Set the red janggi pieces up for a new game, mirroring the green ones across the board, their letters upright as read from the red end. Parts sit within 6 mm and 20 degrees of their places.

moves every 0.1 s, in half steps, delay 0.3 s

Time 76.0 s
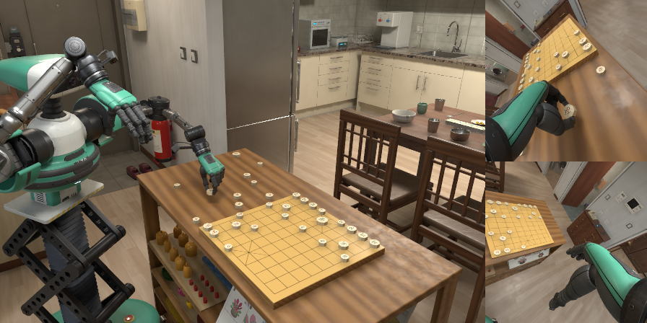C524 R427580481500600500593500463096t515488623i521606624m504606625r487607622l472604602e354584445 L467674578500600500438499578013t515473624i515433625m506456564r490459557l478459553e405618671

L522494379499544497500
L522502379499544497500
L523506377498544499500
L523506377498544499500
L522506379499542497500
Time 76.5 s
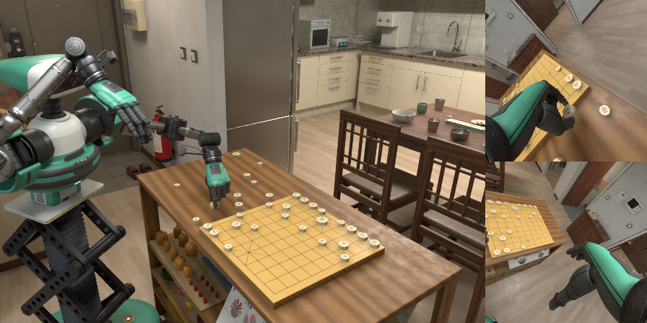C524 R427580481500600500593500463096t515488623i521606624m504606625r487607622l472604602e354584445 L473670544500600500477500597013t514473624i515433625m506455563r490458557l478458551e426633644

L520504394499538497500
L516504414499530497500
L511502448499518497500
L505502478498508499500
L504500495
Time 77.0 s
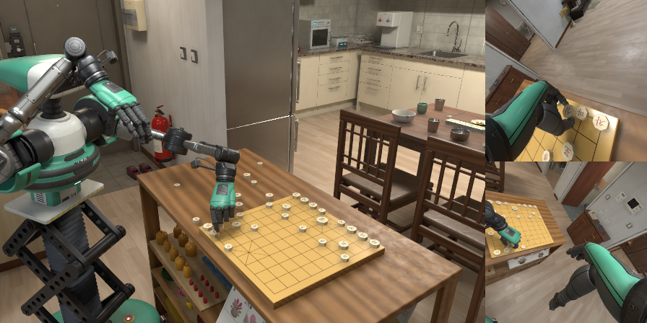C524 R427580480500600500593500463096t515488623i521606624m504606625r487607622l472604602e354584445 L478671513499600500516500599013t514473624i515433625m506455563r490458557l478458551e435633606

L503500499
hold
hold
L500500500501500498500
hold
L501500503
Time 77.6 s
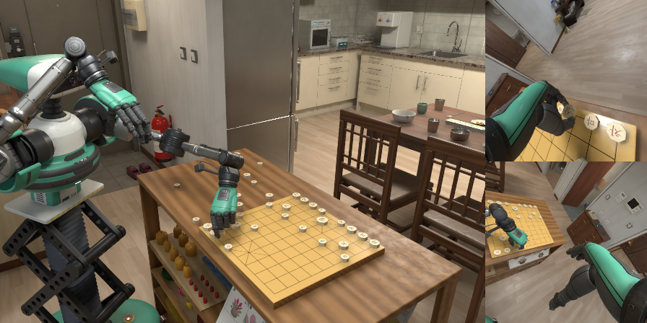C524 R427580481500600500593500463096t515488623i521606624m504606625r487607622l472604602e354584445 L478672508499600500522500597013t514473624i515433625m506455563r490458557l478458551e434630595

L503514503500496500500
L505528504500492500500
L503528503
L502524501
L500516500
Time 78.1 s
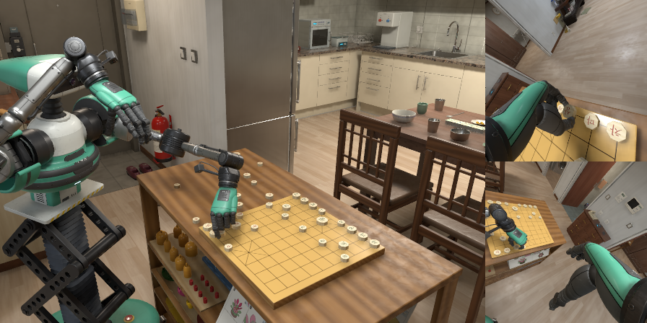C524 R427580481500600500593500463096t515488623i521606624m504606625r487607622l472604602e354584445 L479673508500600500521500598013t514473624i515433625m506455563r490458557l478458551e434631596

L498510499
hold
hold
hold
L500504500t501491498i501509498r500499499
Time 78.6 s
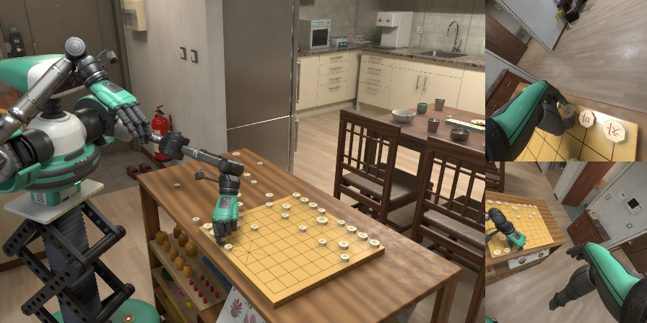C524 R427580481500600500593500463096t515488623i521606624m504606625r487607622l472604602e354584445 L479679508500600500519500598013t514473624i515433625m506455563r490458557l478458551e433633596

Lt500497499i500503499r500499500e501494503
Lt500501500i500499500r500501500
L499502502t500501500i500499500r500501500
Lt500502500i500498500
L502498501t500503500i500498500
L500486500t500506500i500495500m500500502r500500502l500501501
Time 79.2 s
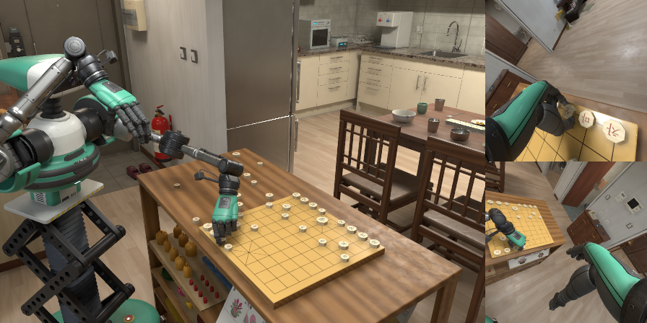C524 R427580481500600500593500463096t515488623i521606624m504606625r487607622l472604602e354584445 L479679508501600500519500598015t514474624i515432625m506455563r490457556l478458551e434632596

L498472504t501506500i501495500m500501506r500500504
L494464515501502503500i500496500r500501503l501502505
L484466532502504505500i500499500m500500506r500501506l501501503
L471478559501508509500m500500506l501502504
L460490585503514514500r500501504l500501504
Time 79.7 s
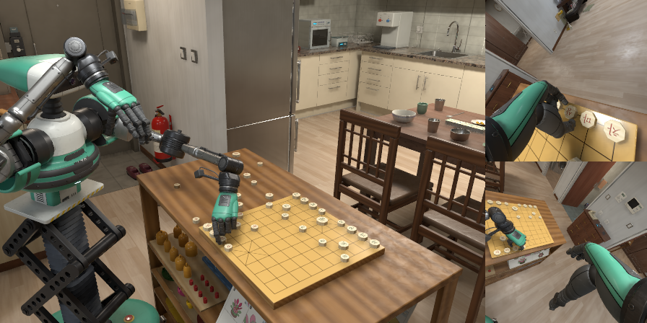C524 R427580481500600500593500463096t515488623i521606624m504606625r487607622l472604602e354584445 L479676508500600500519500598023t514479624i515427625m506456565r490458558l478459552e434631597

L455494603504516517500r500500502
L451494607506516518500m500500501r500500502
L448494609508516518500m500500501l501500501e486506585
L448498610508518518500e483500584
L449514611508518518500
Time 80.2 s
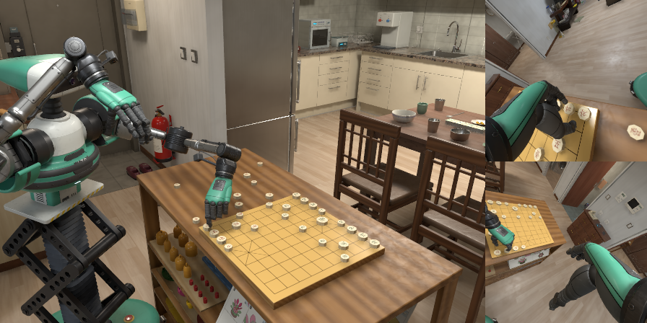C524 R427580481500600500593500463096t515488623i521606624m504606625r487607622l472604602e354584445 L471671526492600502528500596025t515481624i515426625m506456573r490460565l478461558e434634613

L450526609508516518500
L448524609508516518500
L448516609510518517500
L448510609510518517500
L448508609510518517500
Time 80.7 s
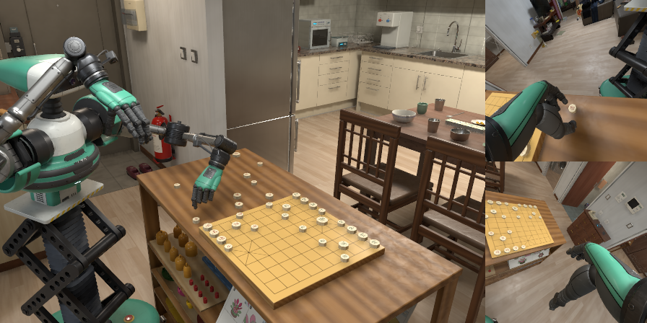C524 R427580481500600500593500463096t515488623i521606624m504606625r487607622l472604602e354584445 L457672556478597510542500591025t515481624i515426625m506457574r490460566l479461559e429636636

L448508609510516517500
L448508609510516517500
L448510609511518515500
L450510605511516515500
L456508590510514513500
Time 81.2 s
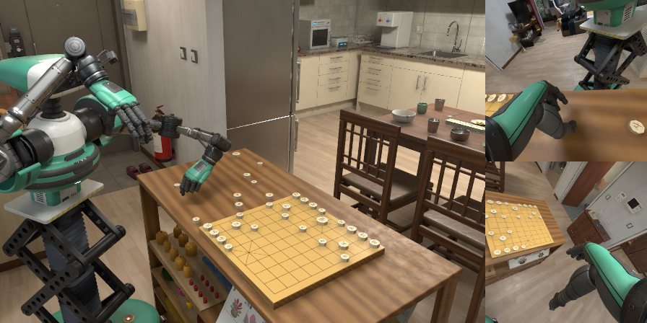C524 R427580481500600500593500463096t515488623i521606624m504606625r487607622l472604602e354584445 L443675587467592522556500583025t515481624i515426625m506457574r490460566l479461559e419633655

L463508573509512510500
L476506546506508507500
L489504521
L497502507501502503500
hold
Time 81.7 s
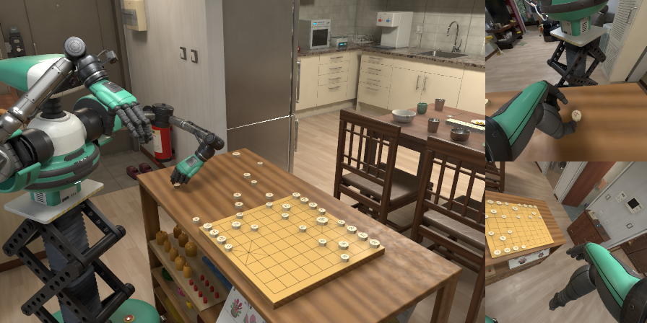C524 R427580481500600500593500463096t515488623i521606624m504606625r487607622l472604602e354584445 L431678613461585535566500575025t515481624i515426625m506457574r490460566l479461559e408624668

L500500500502500501500
hold
L500500500
hold
L500502500
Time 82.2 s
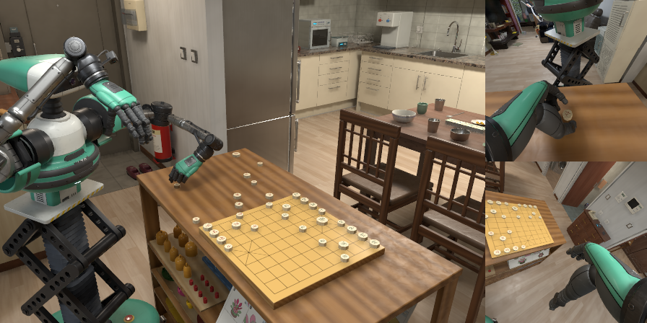C524 R427580481500600500593500463096t515488623i521606624m504606625r487607622l472604602e354584445 L430678616460584537568500573025t515481624i515426625m506457574r490460566l479461559e407623669

L500514496
L499528491
L500528494
L499522497
L500514500
L500508500e503496499
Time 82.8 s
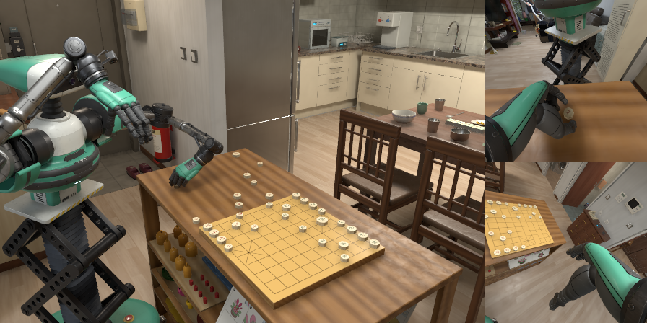C524 R427580481500600500593500463096t515488623i521606624m504606625r487607622l472604602e354584445 L430682615460584537568500574025t515481624i515426625m506457574r490460566l479461559e408625668

L500504500
hold
Lt500494500i500505500m500500499r500500499
Lt500489499i501510499m500500497r500500497l500500498
Lt500487498i501513498l501500497
